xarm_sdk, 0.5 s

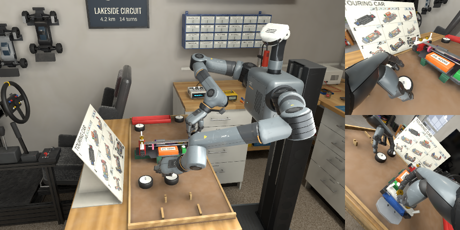R 448 74 123, 2 -3 -100, 97 26 2, 5, tips 16 32 123, 25 61 124, 6 45 64, -14 43 56. L 578 267 71, -13 -56 -82, -98 22 0, 78, tips 17 1 123, 28 -94 125, 6 -94 125, -13 -40 66. Base. Camera 670 1166 737, -10 -91 -41, -99 10 1
right.set_servo_cartesian([448.4, 73.6, 123.2, 179.0, 1.9, 105.1])
right.set_gripper_position(43)
right.move_thumb(16.1, 31.5, 122.8)
right.move_index(24.8, 60.9, 124.3)
right.move_middle(5.6, 44.9, 63.6)
right.move_ring(-13.6, 42.9, 56.3)
left.set_servo_cartesian([578.1, 267.4, 71.1, 179.9, -35.0, -102.7])
left.set_gripper_position(691)
left.move_thumb(16.8, 0.5, 123.3)
left.move_index(27.9, -93.9, 125.0)
left.move_middle(5.6, -94.1, 124.7)
left.move_ring(-13.1, -40.4, 66.5)
base.move(0.0, 0.0, 0.0)

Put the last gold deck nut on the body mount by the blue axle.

right.set_servo_cartesian([448.3, 74.0, 113.5, 179.0, 1.9, 105.1])
right.set_gripper_position(0)
right.move_thumb(20.1, 40.5, 120.8)
right.move_index(23.8, 52.5, 121.6)
right.move_middle(5.6, 44.4, 64.3)
right.move_ring(-13.5, 42.9, 56.2)
left.set_servo_cartesian([578.2, 267.6, 71.0, 179.9, -35.1, -102.7])
left.set_gripper_position(693)
left.move_thumb(16.9, 0.5, 124.2)
left.move_index(27.8, -94.3, 124.9)
left.move_middle(5.6, -94.0, 124.7)
left.move_ring(-13.2, -40.1, 66.4)
base.move(-0.2, 0.0, 0.0)
